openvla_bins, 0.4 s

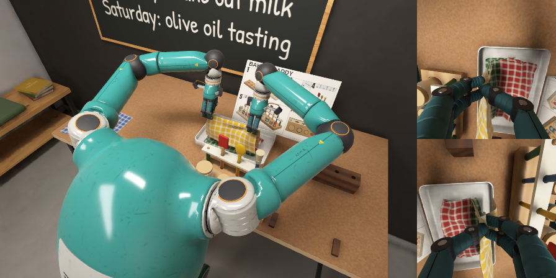R 177 -36 956, -6 76 65, -46 56 -69, 0, tips 0 -6 141, 12 6 144, -12 3 145. L 8 -102 1022, -6 76 65, 47 -55 69, 0, tips 0 -1 143, 12 -10 145, -12 -12 145. Base. Camera 828, 0 -70 -71

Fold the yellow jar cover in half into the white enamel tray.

126 139 134 126 127 129 0 128 128 128 128 128 128 128 128 128 126 138 133 125 127 129 0 128 128 128 128 128 128 128 128 128 128 128 128
